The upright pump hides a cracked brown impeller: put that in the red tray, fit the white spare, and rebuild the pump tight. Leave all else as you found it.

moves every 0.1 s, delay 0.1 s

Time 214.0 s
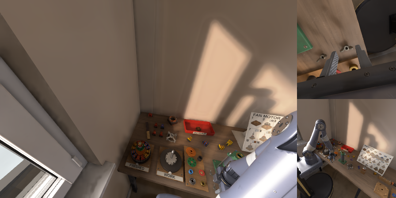C536 R594688290500600500470500405043e581547278

R500509499500499500460
R500503499500499500460
R500500500500500500461
hold
hold
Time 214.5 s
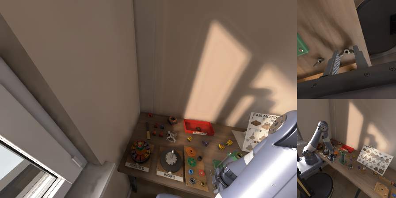C536 R594691290500600500470500405033e584549280

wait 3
R500492499
R500482499
R500468500
R502456501
R509449504
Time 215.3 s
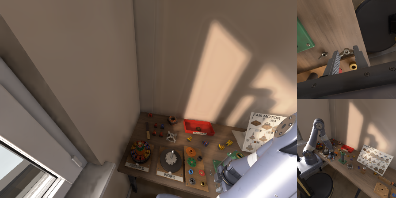C536 R595678290500600500470500405033e572540270

R518447509
R529446515
R537446519
R541448521
R543452522
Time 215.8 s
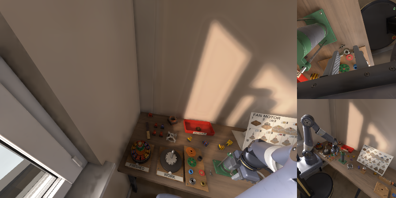C536 R611649298500600500470500405033e561534258

R543466522
R543480522
R541491521
R536497518
R525500513
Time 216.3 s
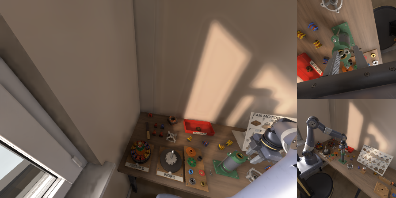C536 R632638309499600500470500405033e572539265

R515502508
R507505503
R502508500
R500506500
hold
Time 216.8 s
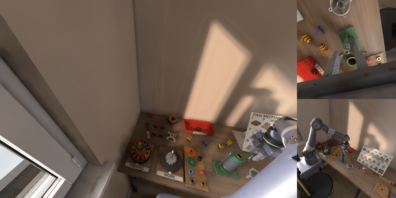C536 R637641311500600500470500405033e577541268

hold
hold
R499503499
R499507499
R500509499
R500508500
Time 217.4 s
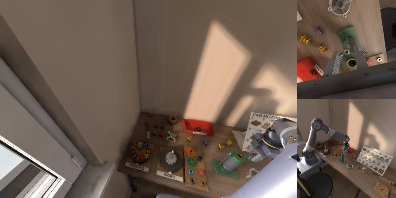C536 R636643311499600500470500405033e577541268

R500505500
hold
hold
R499500500500525500500
R499501500500550500500
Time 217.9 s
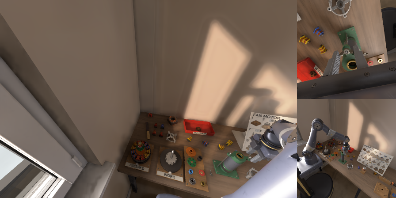C536 R637645311500600500457500410033e578542269

R499501500500559500500
R499501500500559500500
R499501500500560500500
R499501500501560500500
R499501500501560500500
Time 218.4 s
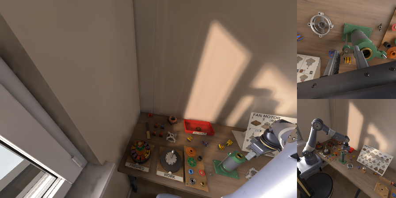C536 R636645311500600500400500499033e577542269

R500501500501560501500
R500501500501559501500
R500501500500556500500
R500501500500535501500
R500501500501513500500
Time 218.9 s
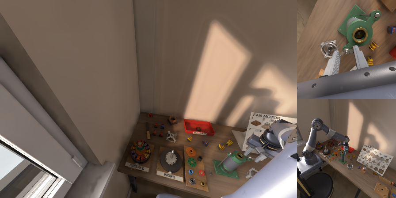C536 R636645311500600500442500582033e578542269

R500501500501502500500
hold
R500501500500500501510
R500501500500500500509
hold
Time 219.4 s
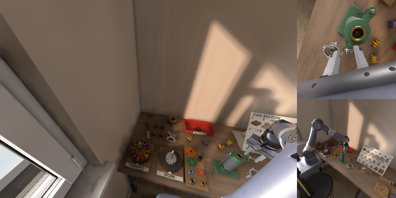C536 R636645311500600500444500583043e578542269

hold
R498499499
R494497495
R490496492
R495497489
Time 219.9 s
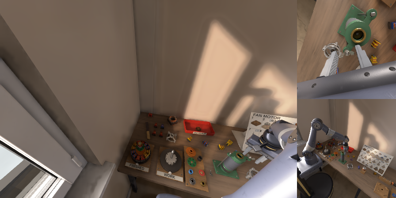C536 R634644310500600500444500583042e576541268

R503498489500499500500
R513499498500498501500
R520500509500496500500
R522501508500496500500
R518500501500496500500
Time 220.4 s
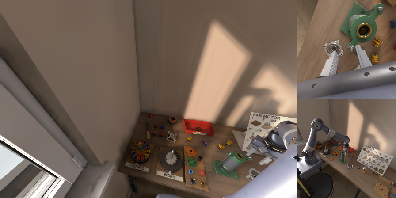C536 R641644310500600500440500580042e580543269

R512499492500495500500
R506499486500495499500
R498500483500496499500
R491500485500496500500
R485500490500495500500
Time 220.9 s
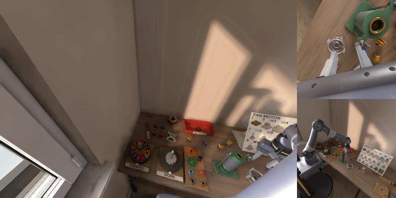C536 R643644304500600500434500575042e580542266

R483499496500495500500
R486499505500495500500
R491500511500495500500
R498500516500496500500
R505500517500496500500
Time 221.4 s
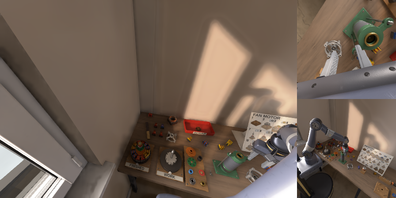C536 R637644307500600500427500569042e577541267

R512500514500496500500
R516500510500495500500
R516500501500495500500
R513500493500496500500
R507499487500496500500
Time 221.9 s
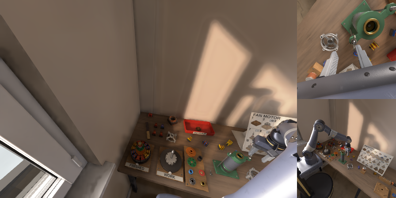C536 R644644311500600500422500563043e582544270

R501499483500496500500
R493500484500495500500
R487500486500495500500
R484500494500495500500
R485499503500495500500
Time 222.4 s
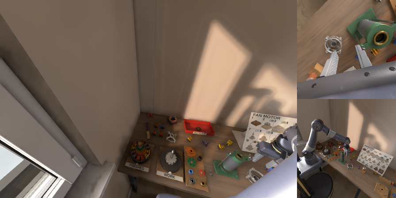C536 R641644304500600500417500555042e579541266

R490500511500495500500
R495500516500496500500
R503500518500496500500
R510500517500496500500
R515500511500495500500
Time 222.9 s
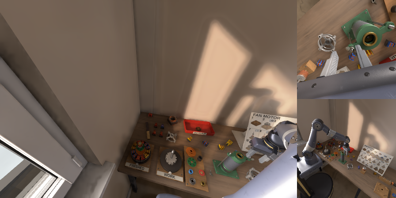C536 R640645311500600500412500548042e580543270

R515500503500495500500
R513499494500496500500
R509499490500496499500
R499499498
R489500510
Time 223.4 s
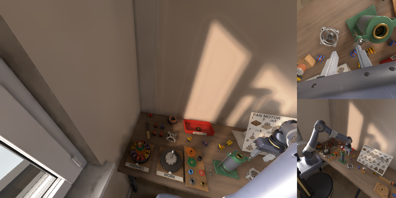C536 R645645311500600500409500541042e583545270

R481500513
R478500508
R482501497
R490502489
R496501489
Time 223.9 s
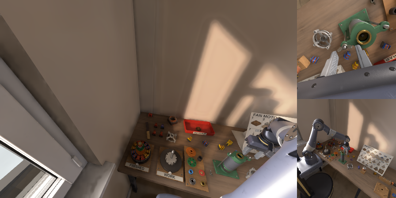C536 R637645312501600500409501541042e578542270

hold
hold
hold
R500500500500500501460
R500500500500500500460
R500500500500500500461
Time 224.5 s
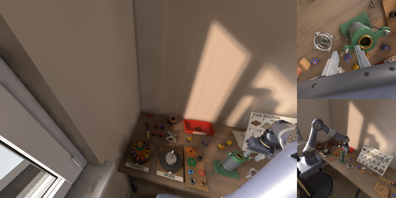C536 R636645311500600500409500541034e578542269

hold
R499499499500513500500
R499499499501537500500
R499499499501553500500
R499499499500558500500
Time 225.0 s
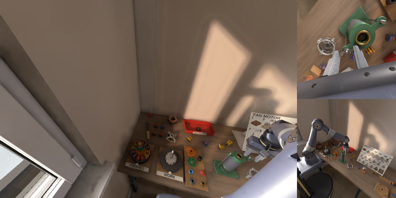C536 R636645311501600500437500578033e578542269

R499499499500559501500
R499499499501560501500
R499499499501559500500
R499499500501560500500
R499499500501547500500
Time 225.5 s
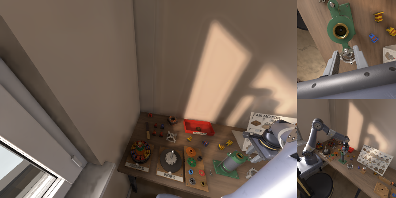C536 R636645311500600499542501591033e578542269

R500499500501523500500
hold
hold
R500499499501500500510
hold
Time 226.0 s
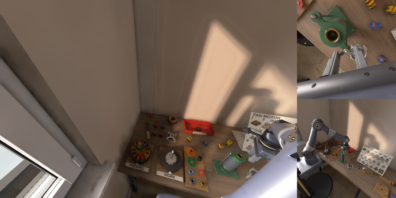C536 R636645311500600500559500581034e578542269

hold
R499500500
hold
hold
hold
R500492499
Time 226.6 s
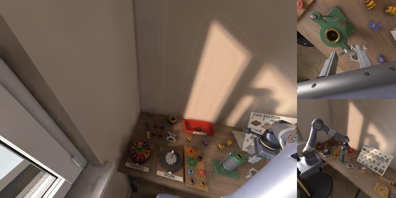C536 R636645311500600500559500581043e578542269

R500484499
R499482500500498500500
R498485500500496500500
R495490499500488500500
R491496498500477500500
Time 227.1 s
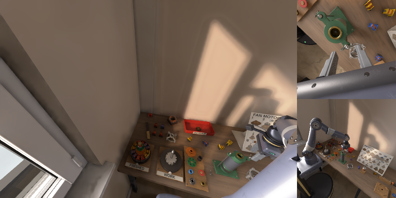C536 R636638311500600500552500585043e575540267

R487500498500464500500
R483500498500454499500
R481500497500448499500
R481500497499447500500
R481500498499447500500
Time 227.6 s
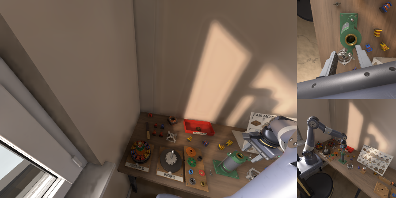C536 R627638310500600500471500596043e569537265

R481499498500447500500
R481499497500447500500
R481500497500447500500
R481500497499447500500
R481500497500447500500
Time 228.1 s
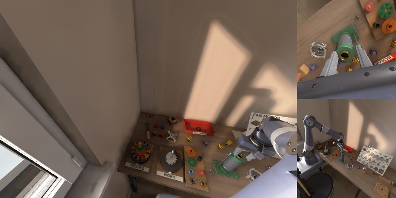C536 R617638309500600500404500528043e562535261

R481500497500447500500
R482501497500446500500
R481508497499446500500
R481517498500447500500
R482532498500447500500
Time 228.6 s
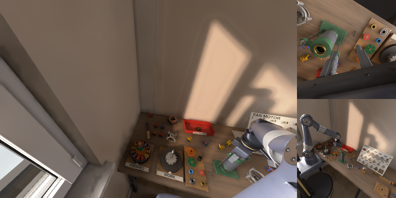C536 R607641308500600500419500442043e558534259

R482545498500448500500
R484552498500454500500
R487553498500462500500
R492552499500475500500
R496548499501487499500
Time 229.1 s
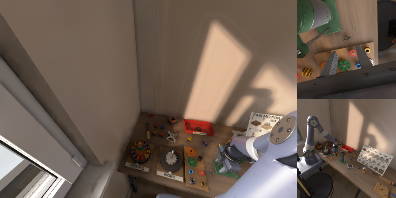C536 R599669307499600499491499400043e568539272

R498536499501495499500
R499523499
R500510500500500500500
R500503500
hold
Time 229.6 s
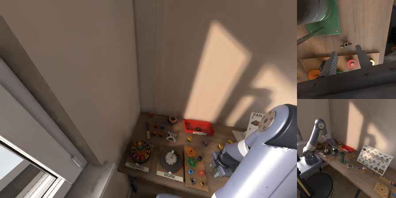C536 R598680307500600500496500400043e575545280

hold
R501506500
R501514500
R500520500
R500522500
R500516499
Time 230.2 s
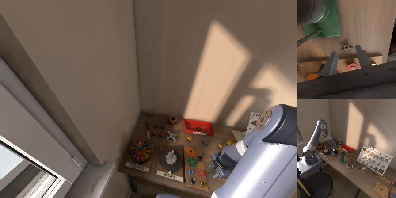C536 R598687307500600500496500400043e580550286

R500508499500500500460
R499503499500500500460
R500501500500500500461
hold
R500500500
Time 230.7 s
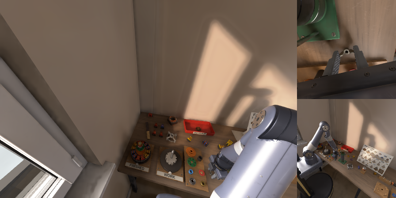C536 R598691307500600500496500400033e581551287

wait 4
R500491499
R500480499
R499465499
R499453499
R500445499
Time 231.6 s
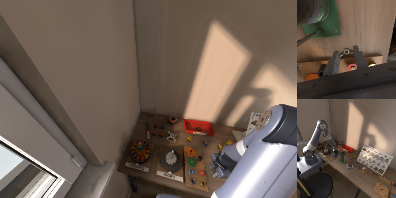C536 R598680307500600500496500400033e572543277

R501443500
R505442503
R512443508
R524449515
R533455521
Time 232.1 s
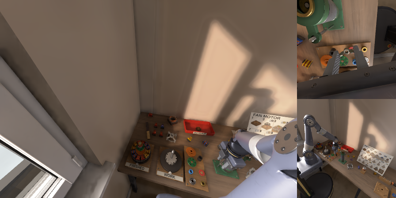C536 R602649309500600500496500400033e559535262

R531471519
R524487514
R513500508
R505507503
R501507500
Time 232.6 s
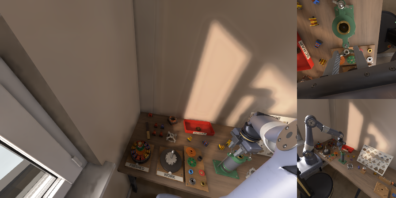C536 R614639317500600500496500400033e563536265

hold
hold
hold
R499504500
R499508500
R500509499
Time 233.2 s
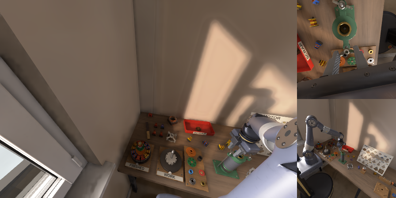C536 R614641317500600500496500400033e564537266

R500508499
hold
R500501500
hold
hold
R500501500500525500500
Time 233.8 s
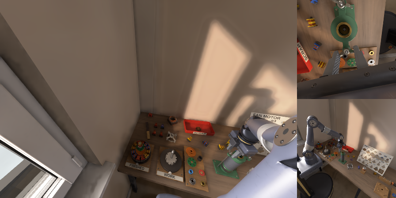C536 R614644317500600500496500400033e566537267

R500501500500550500500
R500501500501559500500
R500501500501560500500
R500501500501561501500
R500502500501561500500
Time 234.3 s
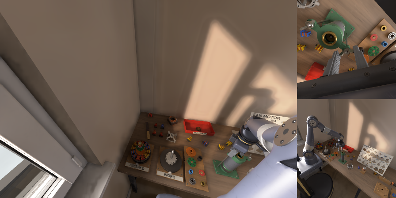C536 R614645317500600500413500451033e566537267

R500502500500561500500
R500502500500560500500
R500502500501560500500
R500502500501557501500
R500502500500536501500
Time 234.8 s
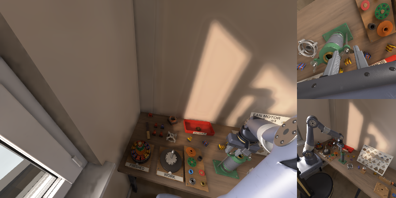C536 R614645317500600500417500556033e565537267

hold
hold
hold
R500502500501500500510
R500502500501500500509
hold
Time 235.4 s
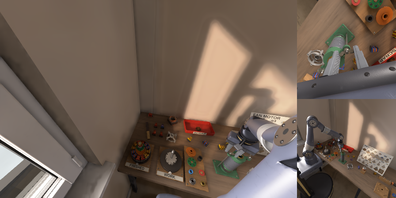C536 R614645317500600500424500565041e566537267

hold
R502498502
R507496507
R505496511
R498498512
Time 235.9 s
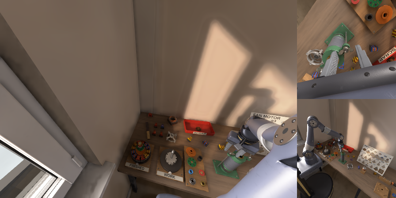C536 R615644319500600501424500565042e567538269

R490499503500498500500
R484500489500492500500
R482499483500488500500
R482499486500488500500
R484500495500488500500
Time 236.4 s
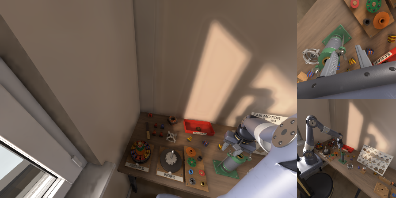C536 R610644317500600500418500557042e563536266

R487500504500487500500
R491500510500487500500
R498500514500487500500
R504500514500487500500
R509500512500487500500
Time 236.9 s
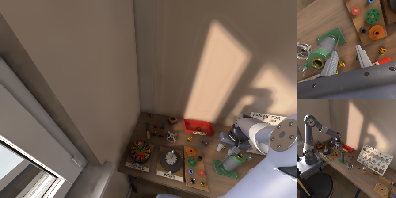C536 R604644320500600500407500536042e561536266

R512500504500488500500
R514500497500488500500
R512500489500487500500
R508500483500487500500
R502499480500488500500
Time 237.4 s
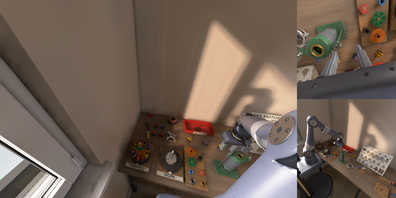C536 R610644320500600500401500510042e564537267

R497500479500488500500
R492500483500487499500
R488500489500487500500
R487500497500488500500
R487500504499488500500
